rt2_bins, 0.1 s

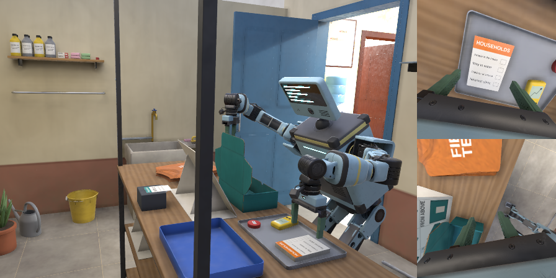R 513 -304 258, 0 0 -100, -86 -50 0, 50. L 600 485 88, 1 0 -100, 7 -100 0, 110. Base. Camera 1283 1283 560, -37 -91 -18, -93 37 3

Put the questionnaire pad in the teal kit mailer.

0 128 128 128 128 128 128 139 130 127 117 128 128 127 0 128 128 128
